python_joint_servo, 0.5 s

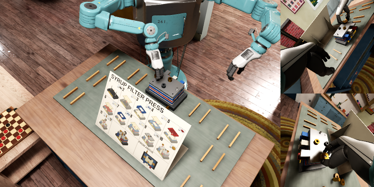R joints 120 38 -110 125 58 -71 89, 507 -114 127, 0 0 -100, 100 10 0, 22, tips 16 29 124, 25 65 125, 7 67 125. L joints 104 42 -74 71 107 -76 -37, 620 219 210, 0 0 -100, -41 91 0, 34, tips 15 -22 124, 21 -71 125, 4 -71 125. Torso joints 204. Base. Camera 1297 -248 1012, -61 3 -79, 10 99 -3
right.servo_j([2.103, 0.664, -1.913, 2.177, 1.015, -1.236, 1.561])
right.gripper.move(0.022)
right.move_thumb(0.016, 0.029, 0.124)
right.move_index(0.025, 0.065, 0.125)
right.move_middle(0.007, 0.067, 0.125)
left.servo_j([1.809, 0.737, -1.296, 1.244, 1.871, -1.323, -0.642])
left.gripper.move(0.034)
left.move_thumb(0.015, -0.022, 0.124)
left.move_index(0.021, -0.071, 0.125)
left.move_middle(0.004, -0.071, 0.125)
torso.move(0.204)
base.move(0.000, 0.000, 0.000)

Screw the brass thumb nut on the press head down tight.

right.servo_j([2.112, 0.540, -1.896, 2.137, 1.079, -1.467, 1.886])
right.gripper.move(0.007)
right.move_thumb(0.018, 0.059, 0.112)
right.move_index(0.022, 0.051, 0.121)
right.move_middle(0.006, 0.050, 0.118)
left.servo_j([1.816, 0.740, -1.294, 1.250, 1.871, -1.326, -0.636])
torso.move(0.202)
